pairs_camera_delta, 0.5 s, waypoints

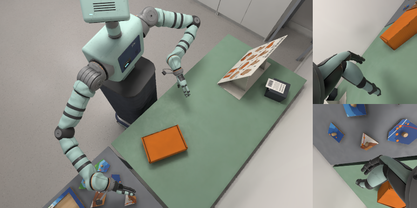R -123 460 905, 95 28 -13, 4 32 95, 25, tips 13 21 104, 18 58 105, 3 58 105. L 169 -83 1131, 19 64 75, -45 -62 64, 81, tips 13 10 103, 18 -88 105, 3 -89 106. Base. Camera 1143, -4 -41 -91

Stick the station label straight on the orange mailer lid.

R: position x=-2 y=+5 z=+0 rotation rx=+0.1 ry=+0.0 rz=+0.0 grip=+1 thumb thumb_x=+0 thumb_y=+0 thumb_z=+0 index index_x=+0 index_y=+0 index_z=+0 | L: position x=-2 y=+4 z=-2 rotation rx=+0.1 ry=+0.0 rz=+0.0 thumb thumb_x=+0 thumb_y=+0 thumb_z=+0 index index_x=+0 index_y=-1 index_z=-1 | base forward=+1 left=+23 turn_left=+4.6
